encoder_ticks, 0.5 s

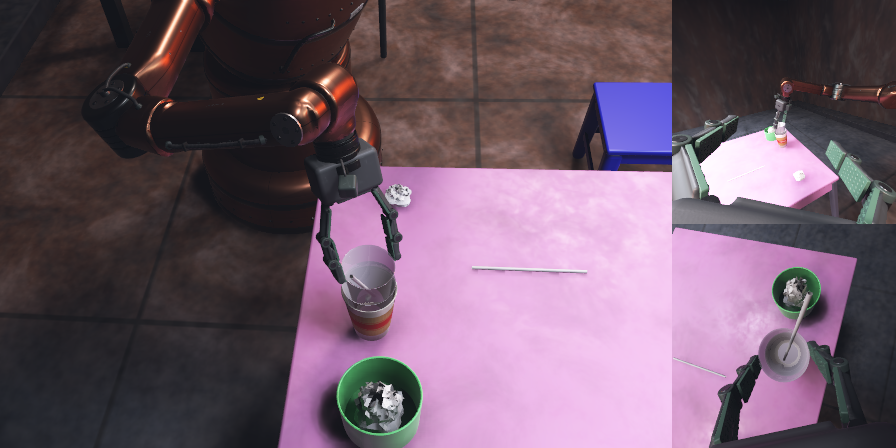R joints 80 74 -32 87 -111 93 41, 803 -372 682, 36 -9 -93, -25 -97 0, 81. L joints 43 44 27 133 -78 69 -37, 539 127 899, 38 -92 -7, -86 -33 -39, 138. Torso joints 37. Camera 1327 -770 1543, -54 36 -76, 63 77 -8
2955,2889,1689,3040,783,3102,2510,81,2536,2547,2354,3563,1164,2829,1626,138,37

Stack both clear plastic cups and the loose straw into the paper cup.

2947,2887,1688,3040,780,3092,2511,79,2536,2547,2354,3563,1164,2829,1626,138,37
